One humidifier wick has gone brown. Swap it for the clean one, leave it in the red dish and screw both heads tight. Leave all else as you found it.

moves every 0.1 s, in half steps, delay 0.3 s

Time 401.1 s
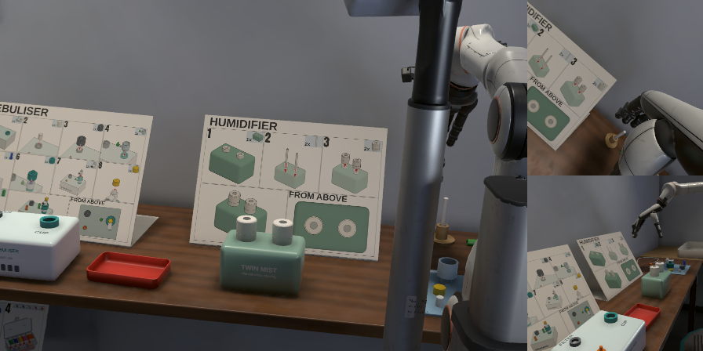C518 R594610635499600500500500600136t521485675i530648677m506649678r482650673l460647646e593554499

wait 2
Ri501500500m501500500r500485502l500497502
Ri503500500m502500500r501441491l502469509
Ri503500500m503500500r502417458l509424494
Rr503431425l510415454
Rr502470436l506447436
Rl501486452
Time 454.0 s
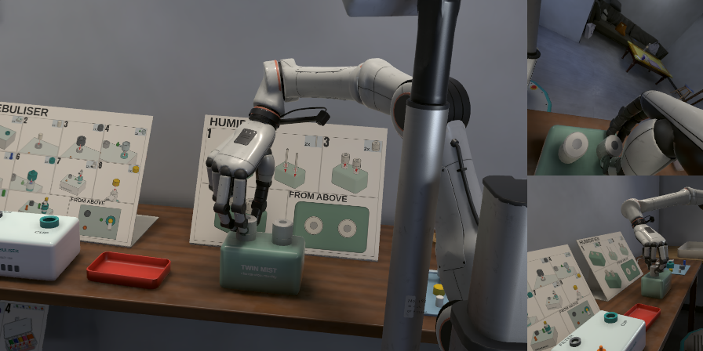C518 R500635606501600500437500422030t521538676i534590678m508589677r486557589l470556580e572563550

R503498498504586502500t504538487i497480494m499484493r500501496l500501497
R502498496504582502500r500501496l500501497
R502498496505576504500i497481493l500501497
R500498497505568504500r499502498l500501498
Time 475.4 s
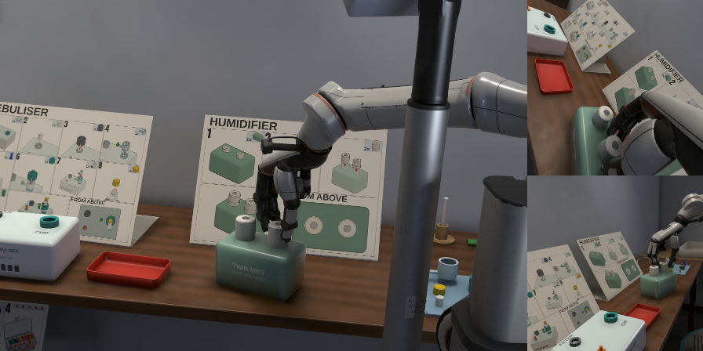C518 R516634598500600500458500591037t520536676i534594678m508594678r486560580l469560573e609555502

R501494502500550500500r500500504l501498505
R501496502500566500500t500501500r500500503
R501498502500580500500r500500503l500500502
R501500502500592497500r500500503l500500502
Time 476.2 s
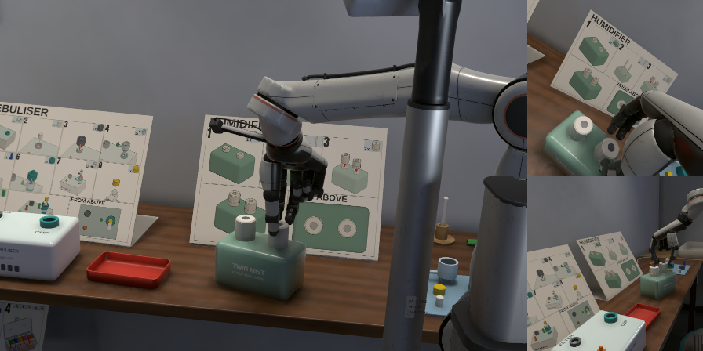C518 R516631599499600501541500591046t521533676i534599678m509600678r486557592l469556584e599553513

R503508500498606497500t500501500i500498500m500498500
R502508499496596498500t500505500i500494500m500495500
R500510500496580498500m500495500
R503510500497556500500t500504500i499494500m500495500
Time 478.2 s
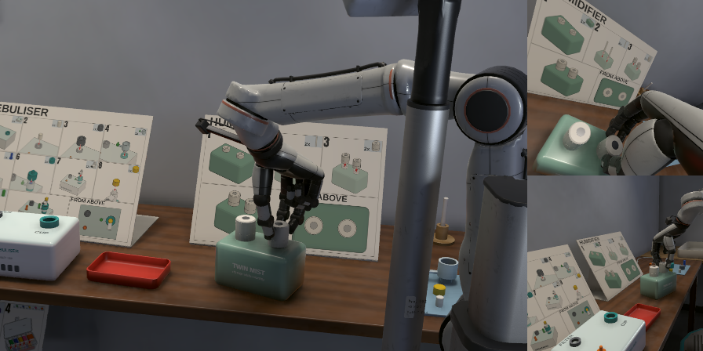C518 R516634599501600499555501584030t522540676i535590678m509591677r486557583l469558575e587553520

R502498499501420504500r499502499
R502498499502438503500
R502498499502456503500t503532490i496484495m499485494r500501499
R502498499500472503500t501514497i498493498m500494498
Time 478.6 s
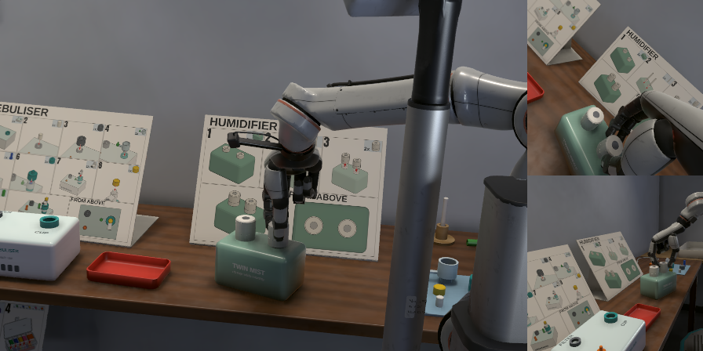C518 R516634598501600499488501599030t522540676i535590678m509591677r486559581l469559573e605554508

R502498499500486503500t500499500i501500500m501500500r500499500
R502498499501494502500i501501500m501501500
R502500499501496502500t500499500i500502500m500502500
Rt500499500i500502500m500502500
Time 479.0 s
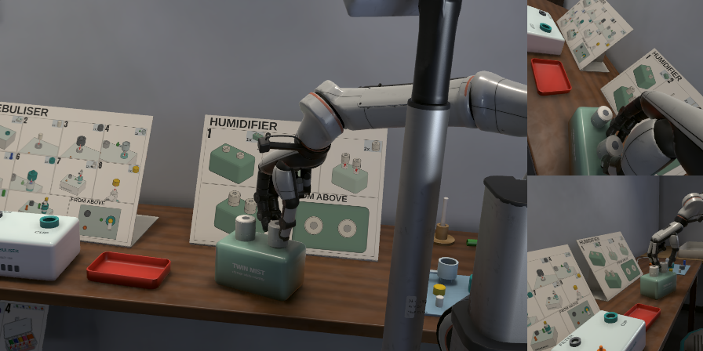C518 R515634599501600500459501591031t522538676i534590678m508591677r486560580l469559573e609555502

R503498500500504500500t500496500i500505500m500504500r500500501l500500501
R501490502500510500500t500495500i499507500m500506500r500497504l500499502
R501482502500516500500t500497500r500498508l501497507
R502484499500528500500m500502500l501498505
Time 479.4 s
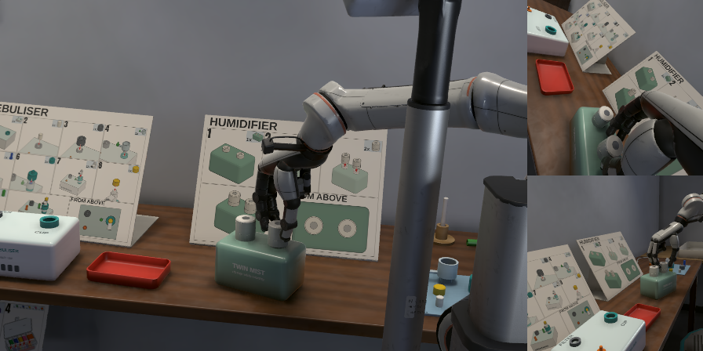C518 R515634598500600500457500590036t521536676i535593678m509595678r486559580l469559573e610555501

R502492499500542500500r500500504l502497505
R501496502500560500500t500501500r500500503l501498504
R501498502500576500500r500500503
R498498501499586498500r500500503l500500502
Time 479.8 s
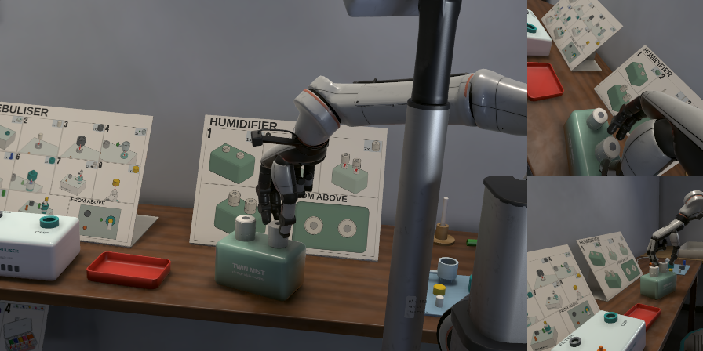C518 R516631598500600500474500596046t521533676i534599678m509600678r486557588l469556579e610555503

R500500500499596498500r500500503l500501502
R501502502500602497500
R501504502499606496500l500501502
R501506502498606497500
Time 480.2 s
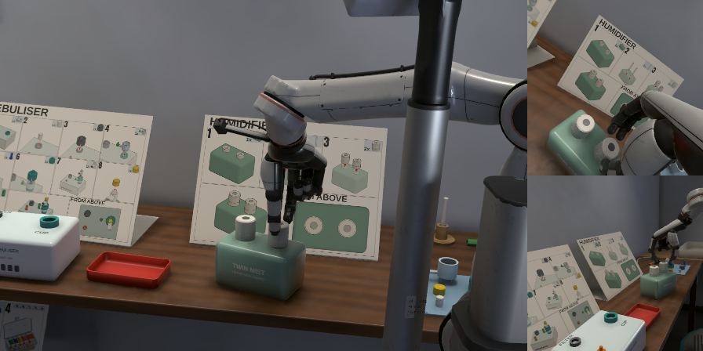C518 R516630598498600500532501595045t521533676i534599678m509599678r486557592l470555582e601553511

R502508499496606498500
R502508499496598498500t500504500i500495500m500495500
R503508500497588500500
R503510500497568500500t500504500i500495500m500495500
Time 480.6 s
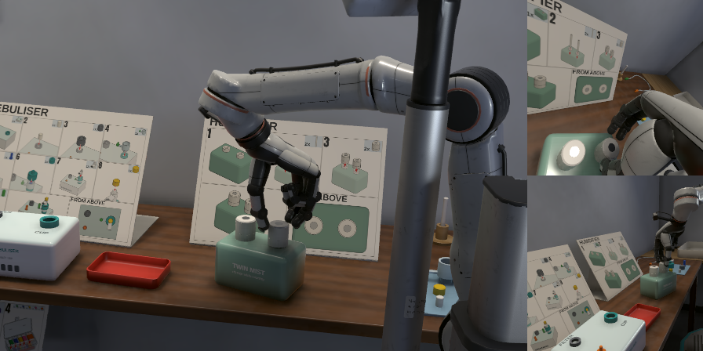C518 R516631599499600501591500542045t521533676i534599678m509599678r486557593l469556585e579554525

R502514499497538500500t500499500i500495500m500495500
R502514499497516500500t500498500i500495500m500495500
Ri500495500m499500500
Rt501506499i499498499m500498499
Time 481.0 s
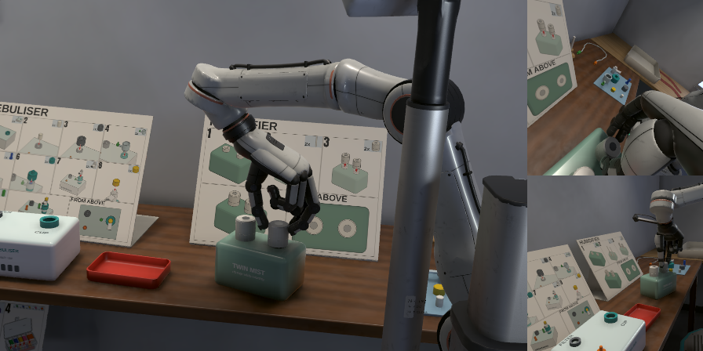C518 R516632599500600501599500485036t521537676i534594678m509594678r486557593l469556585e566560536

R502500499500500500500t502521495i498491497m500491496r500501497l501500497
Rt503534490i497485495m500484494r500500496l501501496
Rt502526493i498487496m499488495r500500496
R502498499498488501500t502526493i498487496m499488495r500500496l501501496
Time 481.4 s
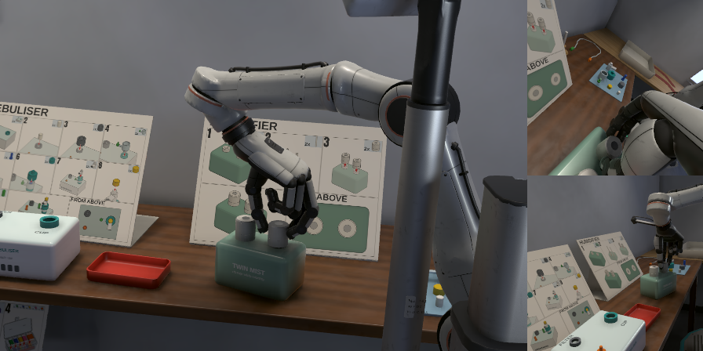C518 R516634598500600500598500481034t521537676i534591678m509592678r486557593l469556585e565561538

R502498499498460501500r500500496
R500498500500434500500r500501496l501501497
R500498500502416499500t502528492i498486496m500487495r500501496l500501497
R500496500500406500500t503531490i498484495m500485494r500501496l500501497
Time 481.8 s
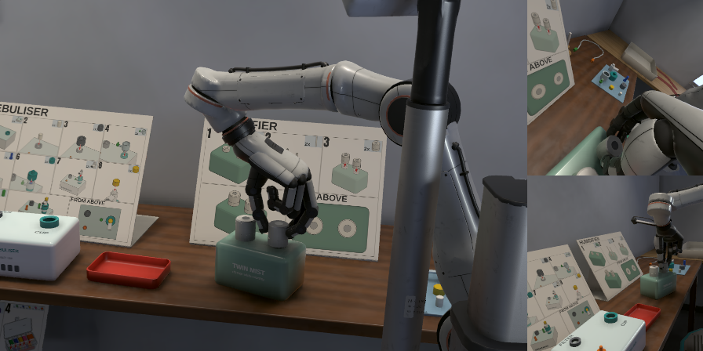C518 R516634599500600499599500488031t521539676i534590678m508591677r486557588l470557579e565561538

R500496500501404502500t504535488i497482494m500483493r499501496l500501497
R500496500501404502500t504537488m499482493l500501497
R499496498503402500500t505537487r499502498
R499498498501404502500r500502498
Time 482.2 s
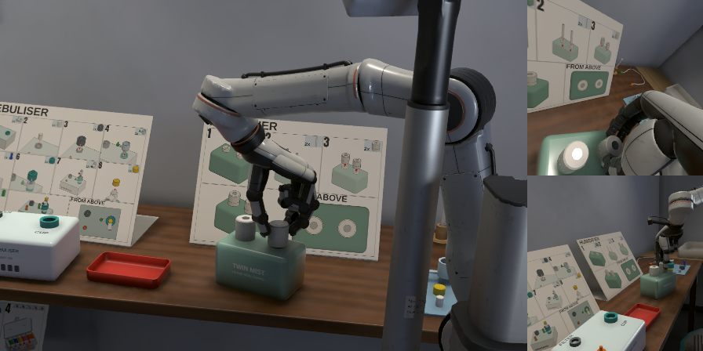C518 R516634599501600499587500550030t520539676i534589678m509591677r486558583l470558575e575556528

R500498497501406502500
R500498497502408503500r500502499l500500499
R500498497501416504500
R500498497500426503500
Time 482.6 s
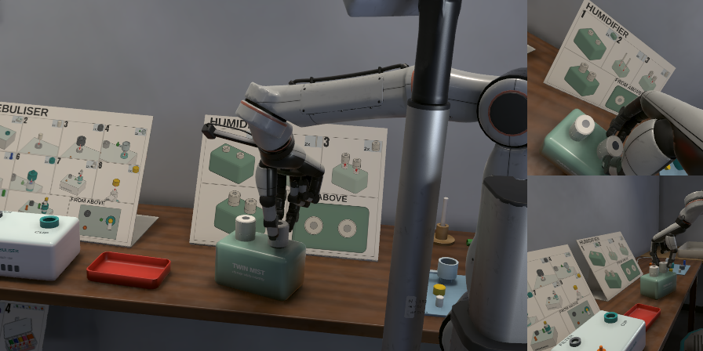C518 R515634599501600499530501595030t520539676i533590678m508591677r486560580l469559573e594553516

R502498499502446503500
R502498499502464503500t503521494i499490497m500489496
R500498500500482503500t500502500i500499500m500499500
R500498500500492503500t500499500i500501500m500501500
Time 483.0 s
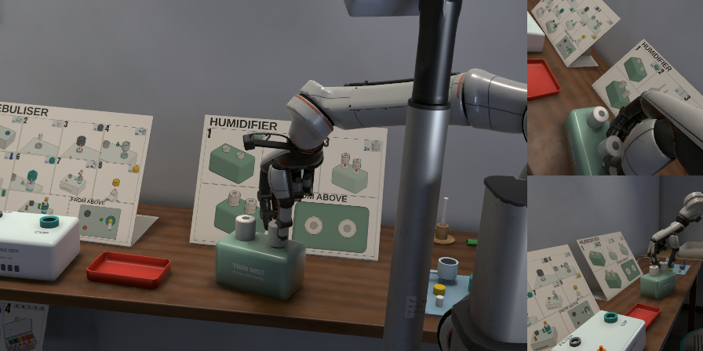C518 R515634599502600499470501596030t520539676i533590678m508591677r486561579l469559572e608554505

R500500500501494502500t500499500i500502500m500502500
R502500499t501499500i500502500m500502500
R502498499498502501500t501499500i500503500m500502500
R502494499498508501500t501496500i500507500m500506500r500499502l500499502
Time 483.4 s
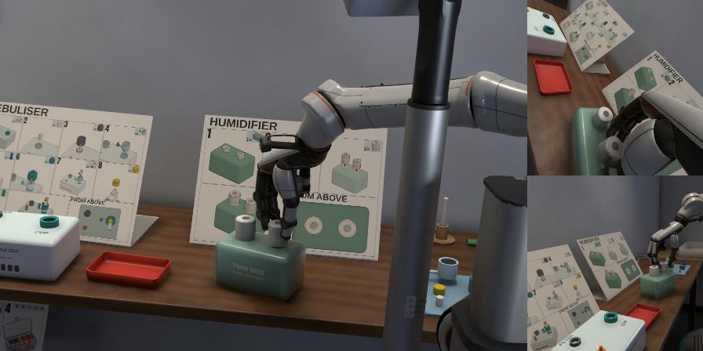C518 R515634599500600500457500590034t519537676i534591678m508593678r486561579l469559572e609555502

R503486500500514500500t501497500m501506500r500499506l501497508
R503482500500524500500t501498500m501504500r500498505l501498505
R503488500500538500500t501500500i500502500r500498509l502497505
R501496502500552500500l501498504
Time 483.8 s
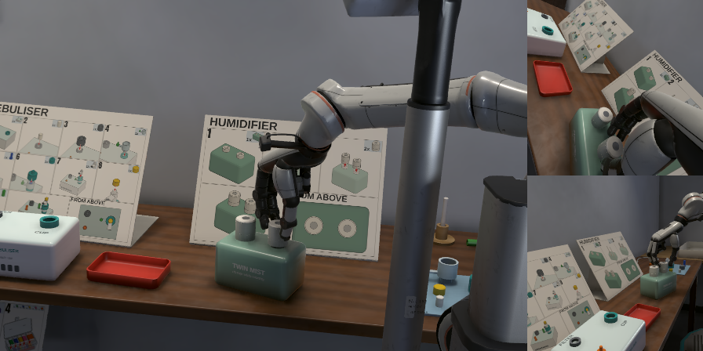C518 R515633598500600500460500592042t520534676i534596678m508598678r486560581l468558573e610555502

R500498500500570500500r499501505
R501498502500584497500r500500503l500500503
R501498502500594497500
R500500500499598498500l501501502
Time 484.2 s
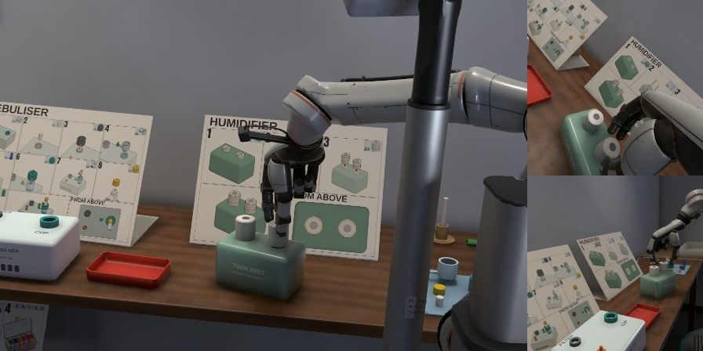C518 R515631598499600500492500600045t521533676i534599678m509600678r486558590l470555581e608554505

R500504500498602497500r500499501
R501506502498606497500
R501508502498606497500l500500501
R503508500496604498500t500502500i500498500m500497500
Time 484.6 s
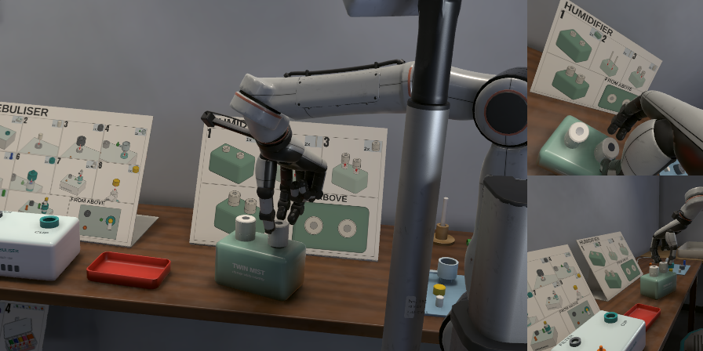C518 R516630598498600501560500580045t521533676i534600678m509600678r486558593l470555584e593553516

R502508499496594498500t500504500i500496500m500495500
R502508499497578500500t500504500m500495500
R503512500497550500500t500504500i500496500m500495500
R503514500497522500500t500503500i500496500m500495500
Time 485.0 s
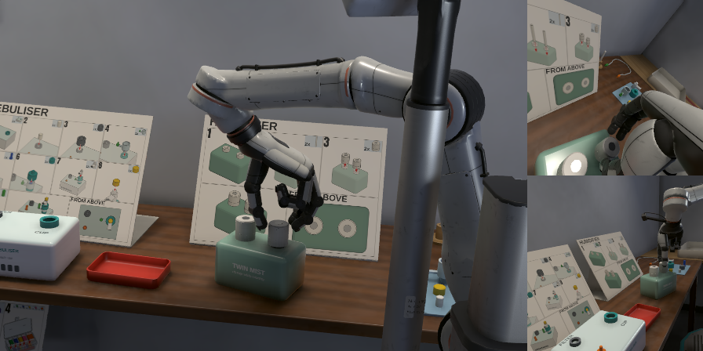C518 R516631599499600501599501513043t521534676i534598678m509598678r486557594l470555585e572557530

R502510499t500499500i500496500m500495500
R502502499500498500500i500496500m501500500
R502500499500494500500t501506499i500498500m500497499l500500499
R502500499500490500500t502522495i499492498m500490496r500500497l500501497
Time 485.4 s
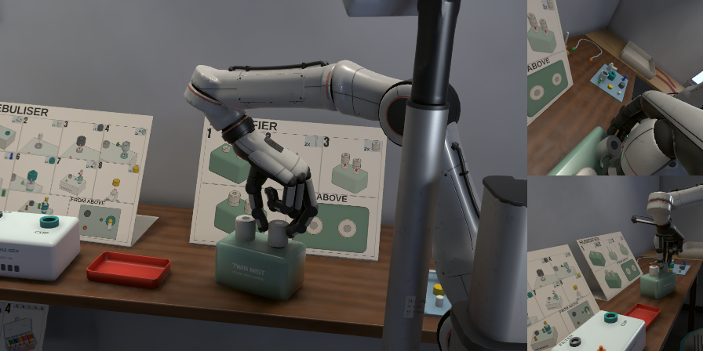C518 R516633598500600500598500481034t521538677i534593678m509593678r486557594l470555585e565561538

R500498500500468500500t503534489i498485495m499483493r500500496l501501496
R500498500500442500500t502527492i498488496m499487495r500500496l501501496
R503498500500422500500t503528491i498486495m499484494r500500496l501501496
R503496500500410500500t503532490i497484495m500483493r500500496l501501497
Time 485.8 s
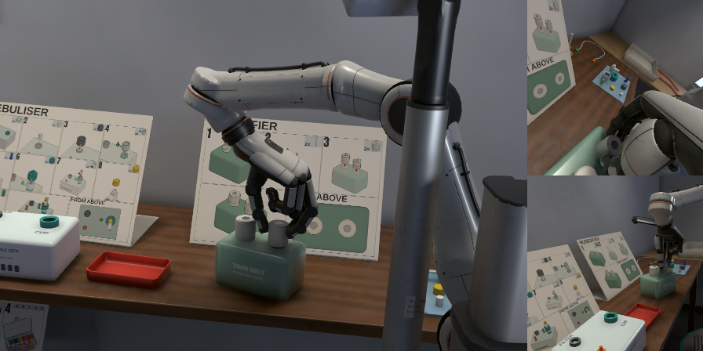C518 R516634598500600500599500488031t521539676i534591678m509591678r486557592l469556583e565560537

R500496500500406500500t504536488i497483495m500481493r500501496l501501497
R500496500501406502500t504538486i497482494m500481492r500501496l500501497
R500496500501406502500r500501496l500501497
R500496500501406502500r499501496l500501497
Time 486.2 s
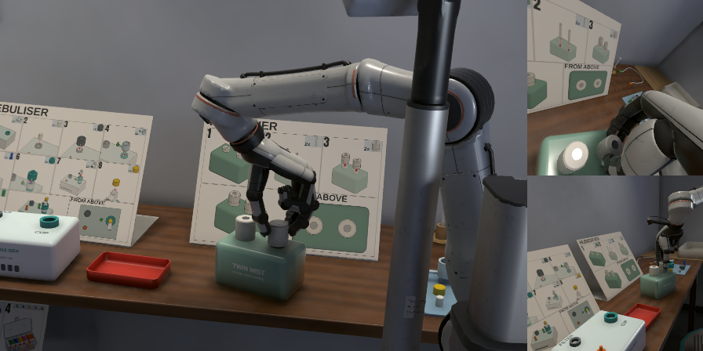C518 R516634598501600499587500548029t521540676i533591677m509591678r486557587l470557578e574556528

R500496500502406503500
R500498500502408503500r499502498l500501498
R499498498502414503500
R502498499501424504500
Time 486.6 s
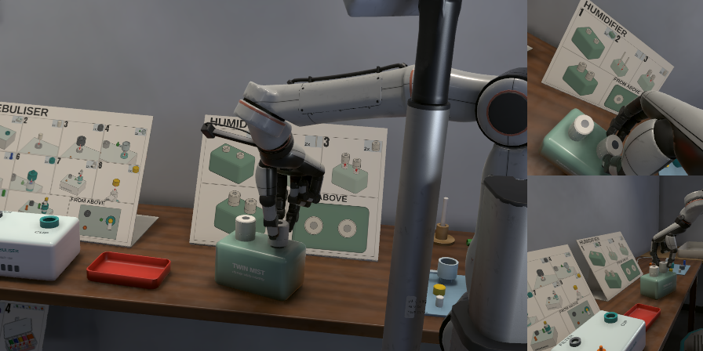C518 R516634598502600498533501594029t520541676i533591677m509591678r486558582l470559574e594553516

R502498499501442504500m499480491r500502499l500500499
R502498499501460504500
R500496500501480504500
R500494500
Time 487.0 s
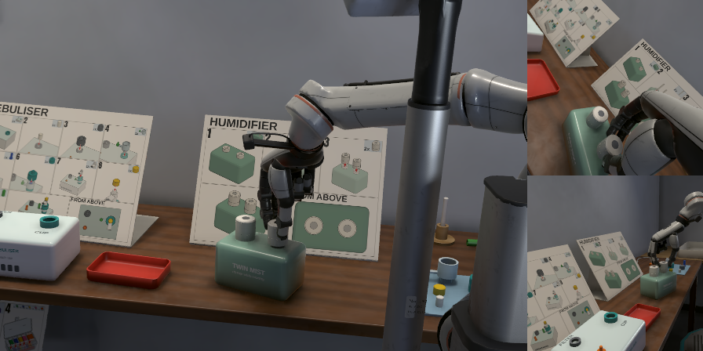C518 R516633598502600499471501596029t520541676i534591677m509591678r486560580l469560573e608554505

R500492500
R500492500
hold
R500496500500500500500
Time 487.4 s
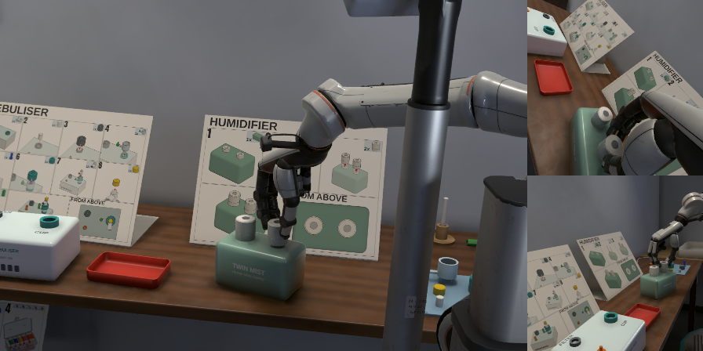C518 R515633598500600500458500591029t520540676i534591677m509591678r486561580l469560572e610555502

hold
hold
R501490502
R501482502
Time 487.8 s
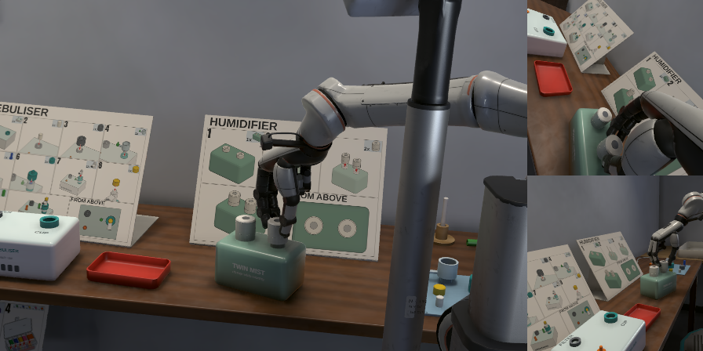C518 R515632598500600500458500591029t520540676i534591677m509591678r486561580l469560572e610555501

R502470499
R502462499t505531490i498485496m499483494r500500499
R503456500t504526492i498488496m499486494
R501458502
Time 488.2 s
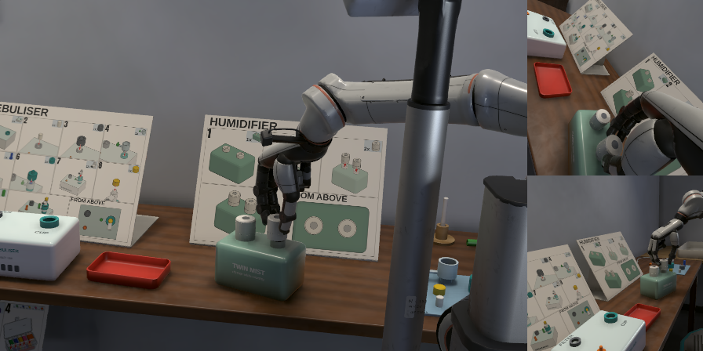C518 R515630598500600500458500591029t521540676i534591677m509591678r486561580l469560572e610555501

R503468500i498487496
R503480500
hold
R500496500
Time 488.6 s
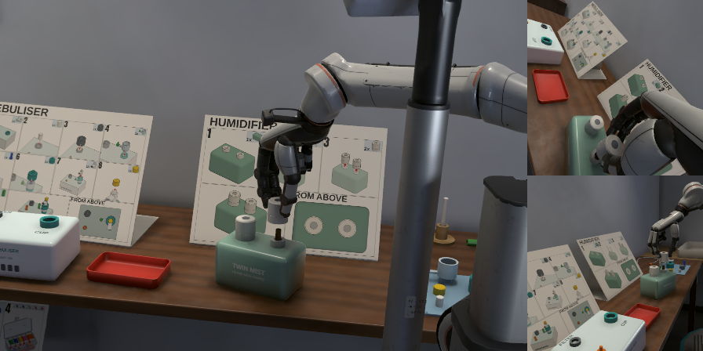C518 R515621598500600500458500591030t522540676i534591677m508591678r486561579l469560572e610555501

hold
hold
R510500507
R521500519
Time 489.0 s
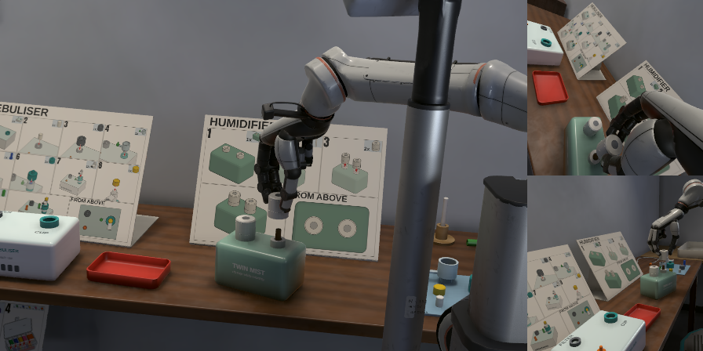C518 R515619598500600500458500591030t522540676i534591677m508591678r486561579l469560572e610555501

R536506533500498500500
R549516543t502530490i497485496m500484494
R555532551500496500500t502534488i497483495m500483493
R558548552500496500500t503538486i497481494m500481492
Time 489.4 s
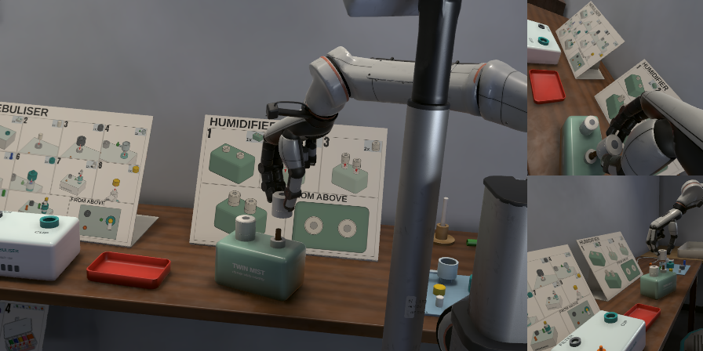C518 R518620601500600500458500591030t522540676i534591677m508591678r486561579l469560572e610555500

R550568545500496500500
R540582535503496500500
R528592524503496500500
R522592516
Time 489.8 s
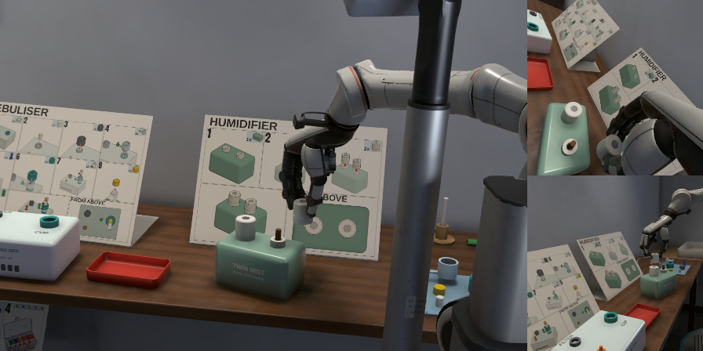C518 R529628612500600499455501589029t521541676i534591678m509591678r486561579l469560572e605555499

R515584511502498499500
R509568506
R503550500
R502532499t502529491i498486496m499485494
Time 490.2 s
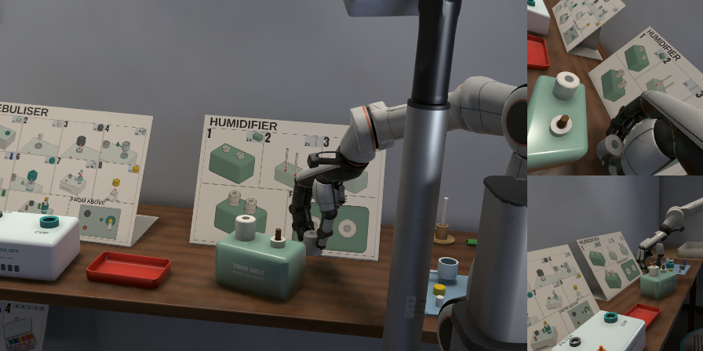C518 R535648618500600499452501588029t521541676i534591678m509591678r486561579l469560572e601554503

R502518499t501510498i499495499m500495499
R502510499t500499500i500501500m500501500
Rt500499500i500501500m500501500
R502502499500498500500t500499500i500502500m500502500
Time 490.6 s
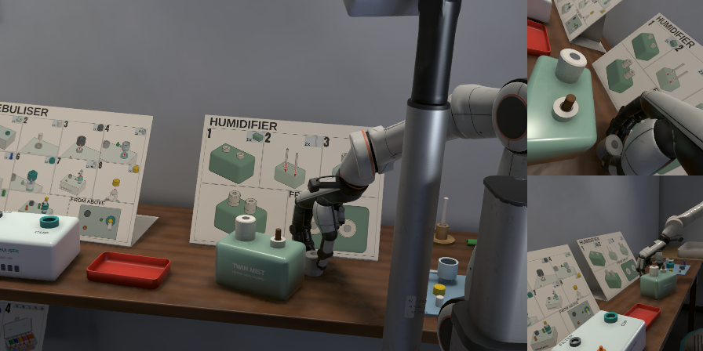C518 R536658618500600499452501588029t521540676i534591678m509591678r486561579l469560572e599553507

Rt500499500i500502500m500502500
R502500499500498500500t500495500i500506500m500506500r500499502l500499502
Rt500492500i499508500m500508500
Rt500495500i499506500r500497508l501497507
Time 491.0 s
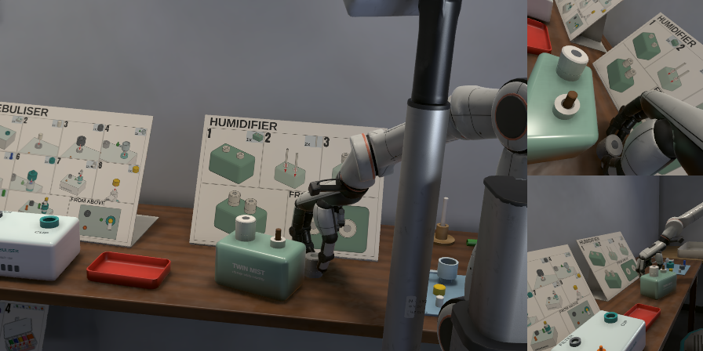C518 R536659618500600500451500587035t521538677i534593678m509593678r486561579l469560572e598553507

Rr500498506l501498504
R500498500r500496506l501498508
R500492500r500497505
R502482499r500498504l501499506
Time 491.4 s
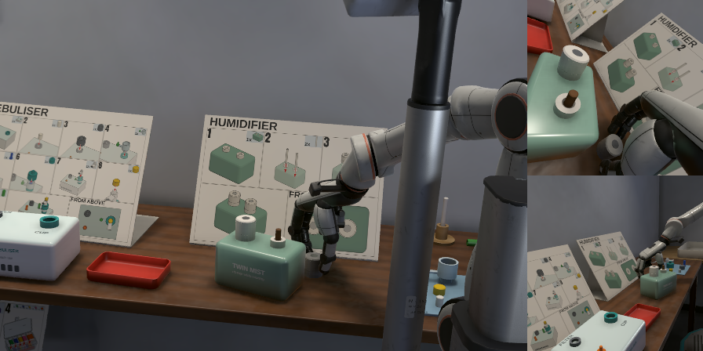C518 R536659618500600500451500587049t521531677i534601678m509601678r486558585l469557577e598553507

R502464499501504502500r500500503
R499448498501508502500t501503500i500497500m500496499r500502503
R494430492503514500500t501509500i500492500m500491499
R487416485504520499500t500512500i500489500m500488500
